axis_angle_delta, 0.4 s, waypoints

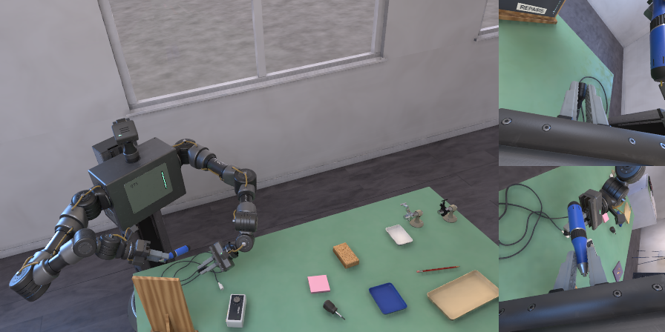R 492 -173 220, 47 70 -53, 52 27 81, 17. L 551 -61 101, -43 -79 -44, -85 19 49, 13. Base. Camera 1507 -569 1319, -62 53 -57, 69 72 -9

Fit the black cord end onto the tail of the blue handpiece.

right position: 4.3 4.4 -3.2; rotation: 0.66 -0.29 -0.70 0.7; gripper: 0.0
left position: 2.5 8.9 1.3; rotation: -0.15 0.98 -0.10 16.2; gripper: 0.0
base: 0.0 0.0 0.1
